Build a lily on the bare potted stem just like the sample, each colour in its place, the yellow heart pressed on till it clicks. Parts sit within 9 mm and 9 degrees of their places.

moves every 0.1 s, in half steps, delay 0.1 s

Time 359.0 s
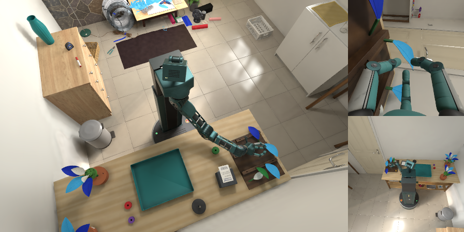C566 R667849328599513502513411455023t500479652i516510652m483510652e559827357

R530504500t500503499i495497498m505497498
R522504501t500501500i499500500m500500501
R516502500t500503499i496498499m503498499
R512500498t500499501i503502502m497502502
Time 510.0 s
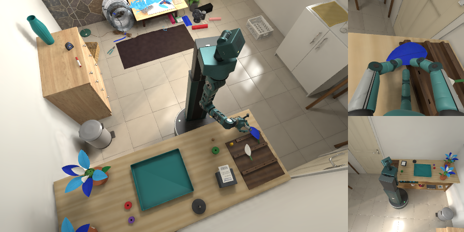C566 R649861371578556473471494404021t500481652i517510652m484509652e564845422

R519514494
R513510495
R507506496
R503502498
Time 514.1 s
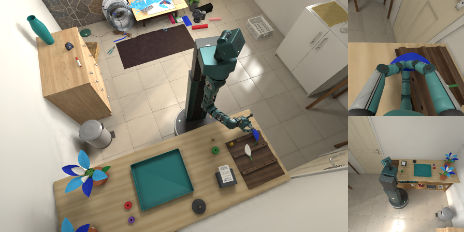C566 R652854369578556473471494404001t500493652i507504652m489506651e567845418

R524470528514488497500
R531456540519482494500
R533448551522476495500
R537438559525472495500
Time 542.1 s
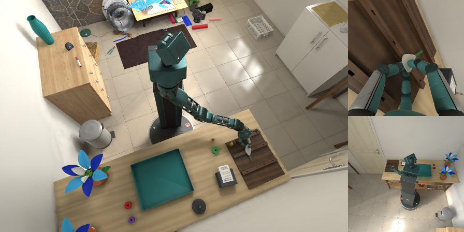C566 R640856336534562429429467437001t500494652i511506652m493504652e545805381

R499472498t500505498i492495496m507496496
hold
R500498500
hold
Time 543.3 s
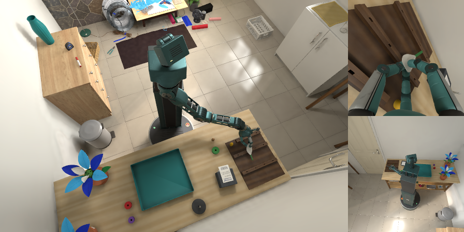C566 R640851336534562429429467437001t500494652i511506653m493504652e544805381

E366498
Rt500504497 E387498
E419499
Rm507496496
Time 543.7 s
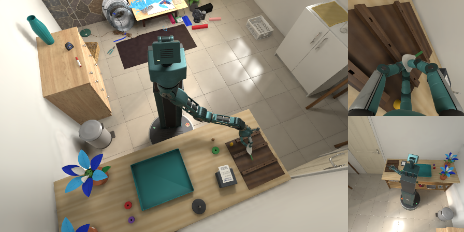C566 R640851336534562429429467437002t500494652i511506652m493504652e544805381

hold
Rm506496496
Rt500504498
hold
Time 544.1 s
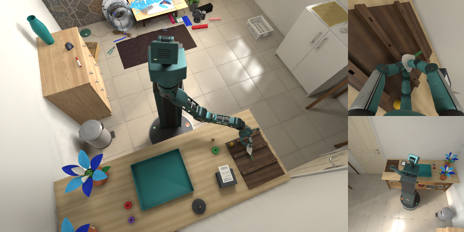C566 R640851336534562429429467437002t500494651i511506652m493504652e544805381

Rt500503498m506497496
hold
R491496493496498504500
R472488476487496511500t500504498
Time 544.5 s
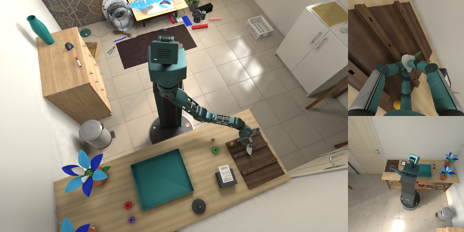C566 R640851335533561429430465437002t500494651i511506652m493504652e544806381

R450478458477494518500
R431470446472494524500m507496496
R415464441470494529500t500505498
R403462442471496533500t500506497i490494494m509495495
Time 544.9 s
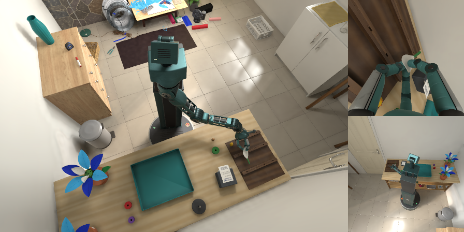C566 R626845324528552419441443443002t500494651i511506652m493504652e536811380

R397460445471498535500t500508497i489494494m510494495
R393456449473500534500m511494494
R393454451475502534500
R395452449477504534500
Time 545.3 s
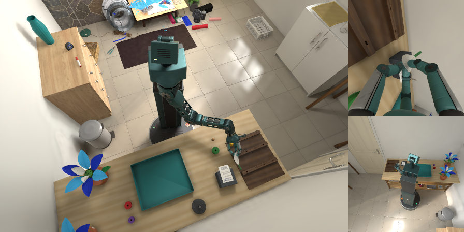C566 R603835313518541410459421455001t500494652i511506652m493504652e527816380

R399450442479504536500
R402448438479504536500
R408446432481502538500
R411446427483502540500
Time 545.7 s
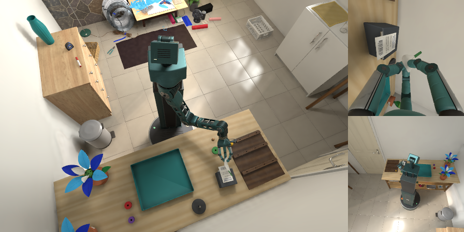C566 R582824300507530405481407469001t500494652i511506652m493504652e522818378

R415444423483502540500
R417444421485502539500
R419446419489502541500
R421448416494502543500
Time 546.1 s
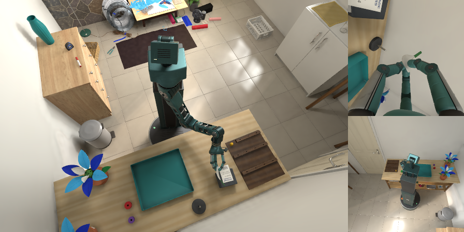C566 R563812283499522402510403478001t500494652i511506652m493504652e521816370

R421450416496502543500t500506497i490494495m509495495
R419452421500500542500t500507496i489494494m510494494
R415456425504500542500m511494494
R409456427505500540500t500506497i490494495m509495495
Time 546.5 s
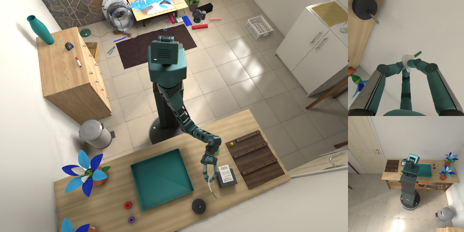C566 R545802265493520402539410479001t500494652i511506653m493504652e521812359

R404456432507502540500t500507496i489494494m510494494
R398456436511502539500m511494493
R395458445513502539500
R390462453517502537500
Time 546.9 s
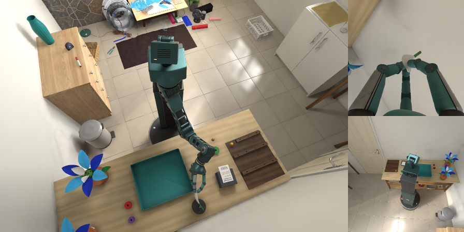C566 R523792252486524404563427472001t500494652i511506653m493504652e517806347

R386462462519502535500
R383462468519502533500
R384464476521502530500
R380466484522502528500
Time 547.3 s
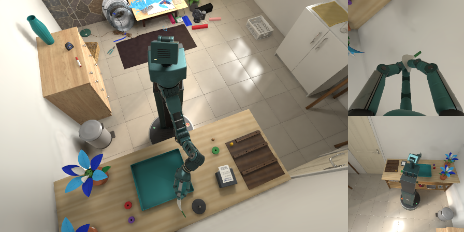C566 R498785245478534409578450462001t500494652i511506653m493504652e510801337

R379466494524502526500
R378466502524502526500
R378466508524504526500
R381466516526504524500
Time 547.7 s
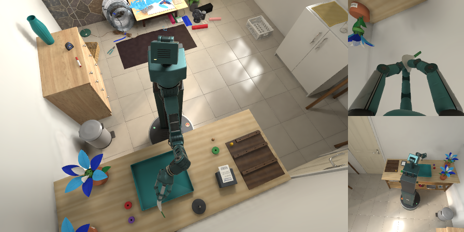C566 R471778245469545416585473454001t500494652i511506653m493504652e499795330

R382466524526504522500
R386468530526502520500
R389472536528504518500
R387472544528506518500
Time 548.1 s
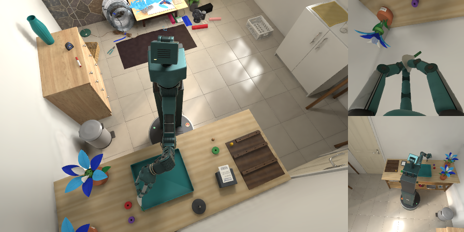C566 R446771251460555427586496449001t500494652i511506653m493504652e487790325

R388472550528506518500
R390474554530506518500
R391476558529506516500
R393482561529506516500
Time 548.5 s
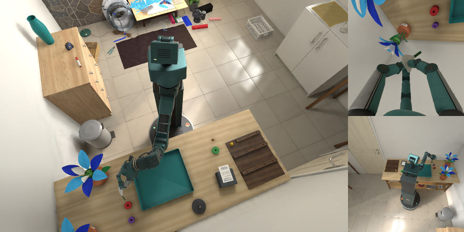C566 R422766263450564442583517447001t500494652i511506653m493504652e474786324

R395484565529506516500
R395488567529508514500
R395496567527508514500
R395506563525506514500
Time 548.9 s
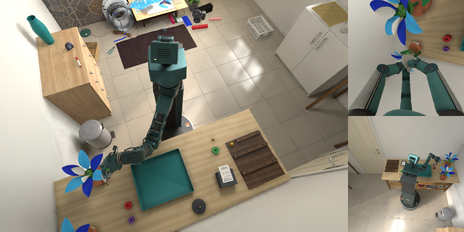C566 R398764278440569459578537449001t500494652i511506653m493504652e462784327

R398520555523504512500
R405538540519500510500t500505498i492495496m507496496
R416554525513496509500t500506497i491495495m509495495
R429558516509496507500i490494494m510494494
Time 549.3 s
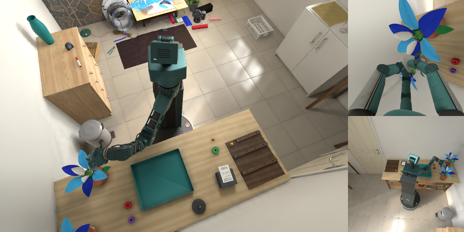C566 R378771287435570469574550455001t500494652i511506653m493504652e453788335

R445556511504496506500t500508496i489493493m511494493
R457550510502496504500
R469546509500496502500t500505498i492495496m508496496
R481540508500496502500
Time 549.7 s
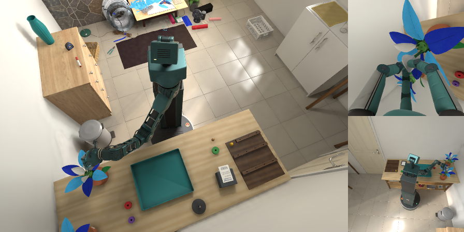C566 R367783289434569469574553459001t500494652i511506653m493504652e450793341

R492528503
R498514500t500505497i492495495
hold
hold
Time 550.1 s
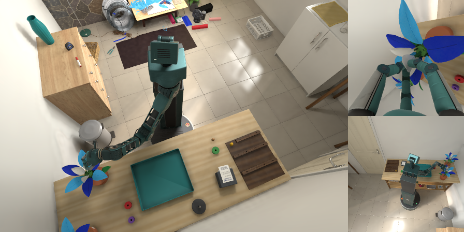C566 R366786290434568469574553459001t500494652i511506653m493504652e450795343

hold
R500500502504500498500
R500502504508500495500
R500502502506500496500
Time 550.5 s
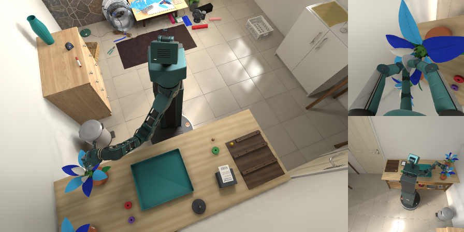C566 R366787290435570470575553461001t500494652i511506653m493504652e450794342

hold
R500502500
R500506500
R500508500
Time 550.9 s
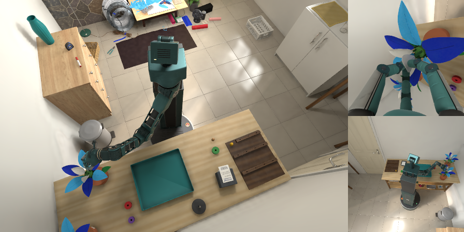C566 R366787290436571471576553461001t500494652i511506653m493504652e450794342

R500510500
R500510500
R500508500
R502504500
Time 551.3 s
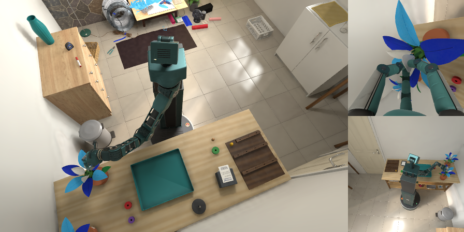C566 R366789290436571471576553461001t500494652i511506653m493504652e450795343

hold
R500500500
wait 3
R500504500
R502510500500502500500
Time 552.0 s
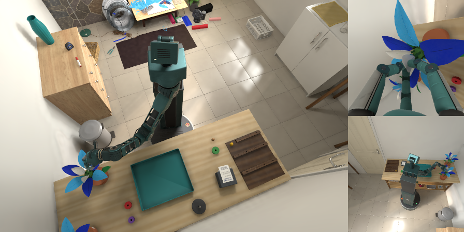C566 R366790290436571471576553461001t500494652i511506653m493504652e450795343

R502514500
R500514500
R500514502502500498500
R500510502
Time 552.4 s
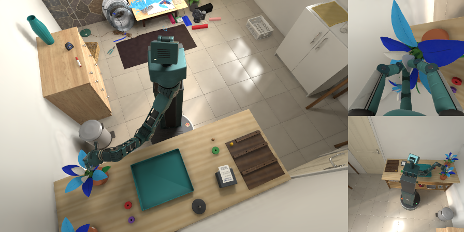C566 R366793290436571472575553461001t500494652i511506653m493504652e451796343

R500506500
hold
hold
hold
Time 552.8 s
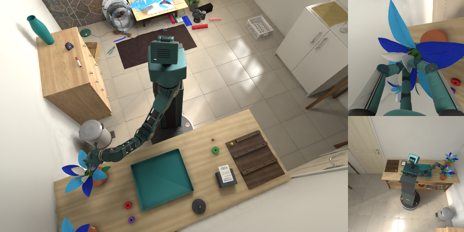C566 R366794290436572472576552461001t500494652i511506653m493504652e451796344

Rt500502498i494497496m505497496
Rt500491500i503502499m495503499
Rt500480501i513507500m484509500
Rt500482500i515509500m480511501
Rt500482500i514508500m483510501
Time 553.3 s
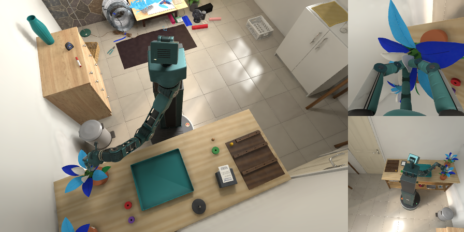C566 R366794290436572472576552461020t500482652i517510652m486508652e451796344

Rt500490500i508504500
Rm496502500
hold
R510488505
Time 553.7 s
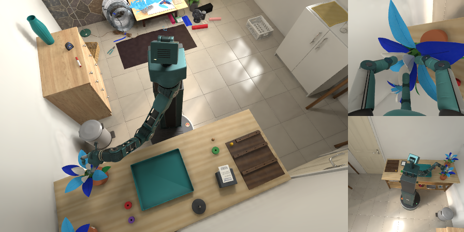C566 R366794290436572472576552461046t500469652i527516652m473516652e451796344

R529466514
R555466513
R581486507502498500500
R600510501504494502500
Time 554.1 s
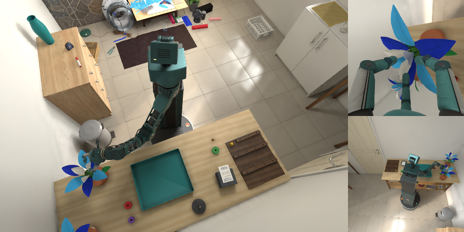C566 R374788292436572472576552461047t500468652i527516652m473516652e456799343

R615528502504494502500
R621538506504494500500
R621538512504492500500
R622538516504490500500
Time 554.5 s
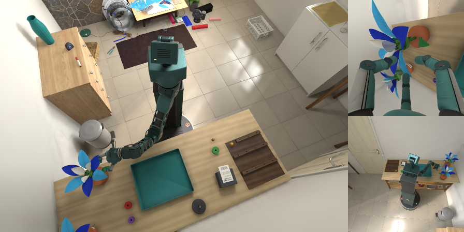C566 R399794293437572471577554466047t500468652i527516652m473516652e471809348

R622538518506486497500
R622538516510482495500
R619536512513478493500
R619536510515474491500
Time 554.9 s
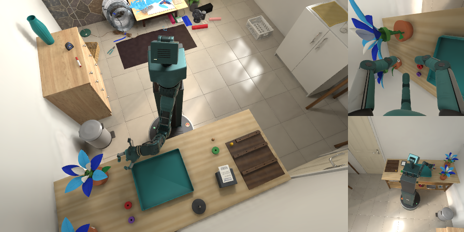C566 R425802297442574467581554478047t500468652i527516652m473516652e484817357

R621536510519470490500
R621538512521466492500
R622536516523464492500
R620536518527460492500
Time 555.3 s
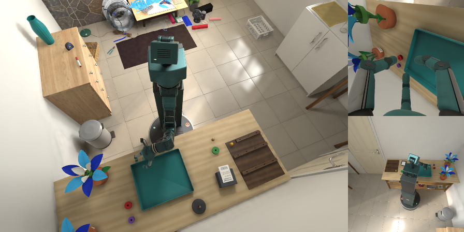C566 R451810299454582466586551505047t500468652i527516652m473516652e493820365

R616534520530458493500
R616534524530454495500
R619532526530450497500
R621532526532446499500
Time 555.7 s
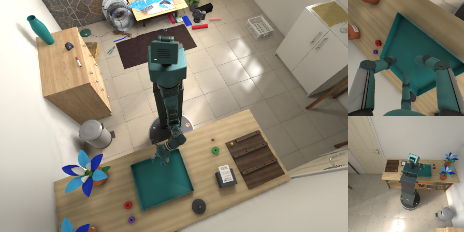C566 R477817304466590471580543541047t500468652i527516652m473516652e498822371

R622532524532442501500
R622530520528440504500
R624528513527438506500
R625528509523438506500
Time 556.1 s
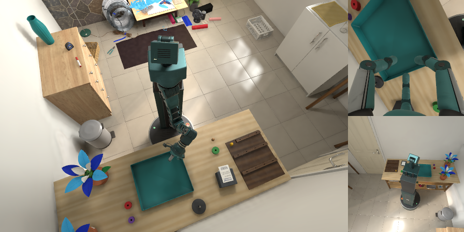C566 R503824309474594479553532578047t500468652i527516652m473516652e504822375

R627528505521440506500
R629528505518442504500
R629526505514444503500
R627524505512448501500
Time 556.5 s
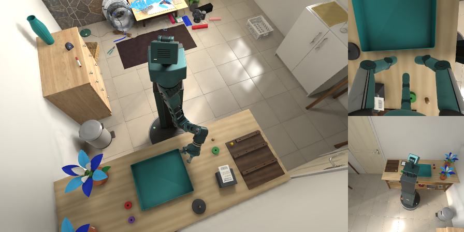C566 R530829311477596482513521597047t500468652i527516652m473516652e511821374

R627524507512450499500
R627526511512452497500
R626526517510454495500
R625524525510458495500
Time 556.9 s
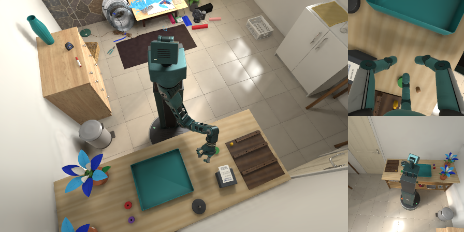C566 R557835313483597483478513597047t500468652i527516652m473516652e520818373

R623524532511460493500
R622522540513460493500
R619522548513460493500
R611522555513464491500
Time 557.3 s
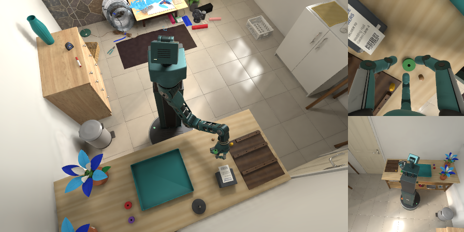C566 R582840321490599488450506587047t500468652i527516652m473516652e530813373

R601520558513468491500
R587518559511470493500
R575518556511474493500
R560520549509480493500
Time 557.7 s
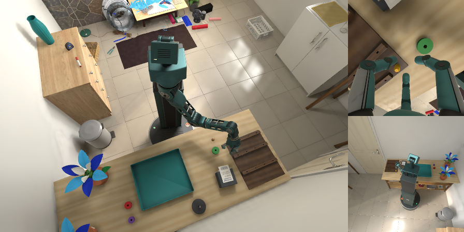C566 R603844334496600495431501573047t500468652i527516652m473516652e537809375

R548524540508484495500
R530530527506490496500
R513534513504496498500
R500528504
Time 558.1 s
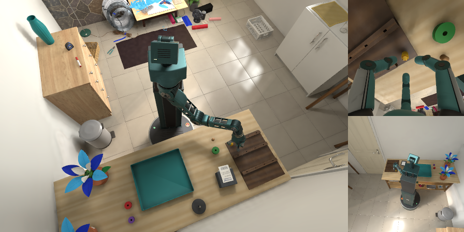C566 R612850341500600500424500566047t500468652i527516652m473516652e539808376

hold
hold
R500500498
hold
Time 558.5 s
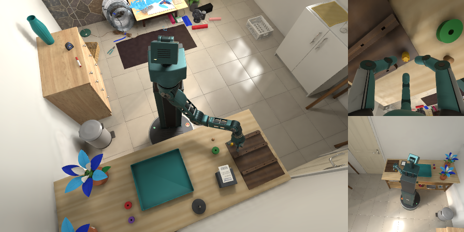C566 R612852342500600500424500566047t500468652i527516652m473516652e538809376

hold
R502512500t500505500i496498500m504498500
R502526500500500498500
R500536500
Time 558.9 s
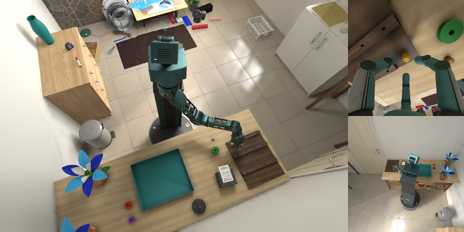C566 R612854341500600500425500566043t500470652i526515652m474515652e538809376

R500536498t500504499i494497498m506496498
R500530498t500501500i499500500m501500500
R500524500
R500518500
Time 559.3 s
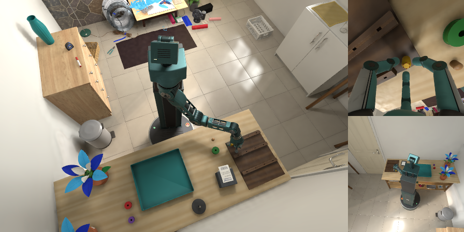C566 R612861341500600500425500566034t500474652i522513651m478513652e537810376

R500512500
Rt500499500
hold
hold
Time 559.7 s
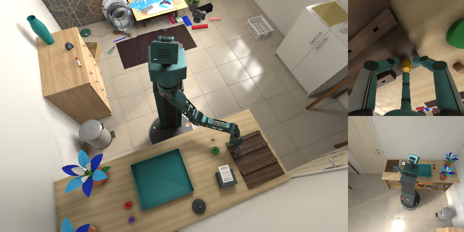C566 R612863341500600500425500566037t500473652i523513652m477513652e537810376

Rt500506500i496498500m504498500
Rt500511500i491495500m509495500
Rt500512500i491495500m510494500
Rt500501500i498499500m502499500
Rt500507496i491495495m509495495
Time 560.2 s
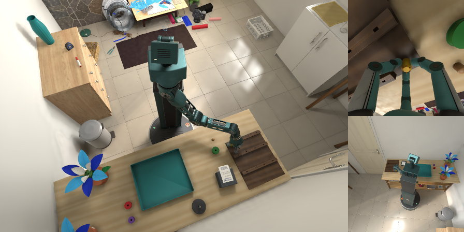C566 R612863341500600500425500566021t500482653i517510653m483510653e537810376

Rt500516491i480488487m521488487
Rt500524486i471483479m529483478
hold
R500496500
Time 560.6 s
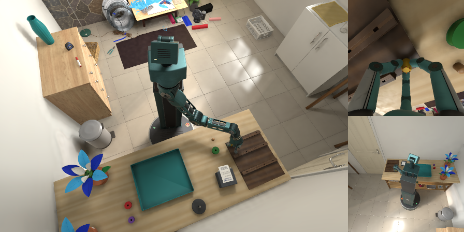C566 R612863341500600500425500566018t500484651i515509651m485509651e537810376

R500488500m528484480
R500478500
R500472500
R500470500
